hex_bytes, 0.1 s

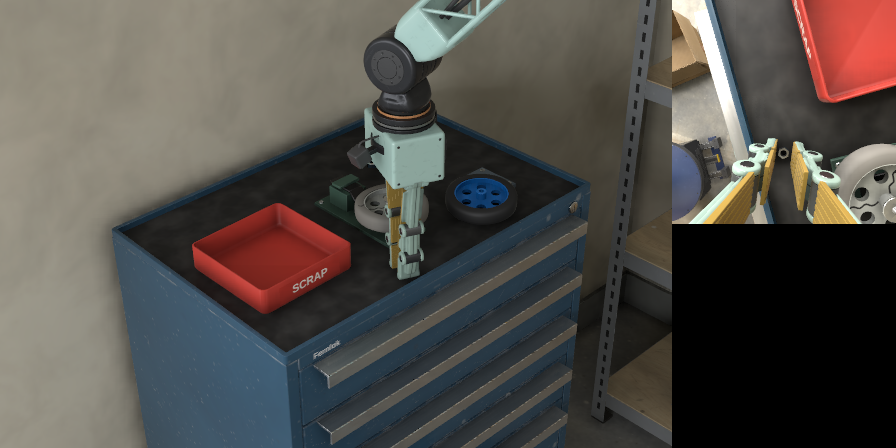R 73 977 1426, 0 100 0, -32 0 95, 21. Camera 1001, -2 54 84, 100 3 0

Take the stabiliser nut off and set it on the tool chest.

7FF8007CF800800800D89
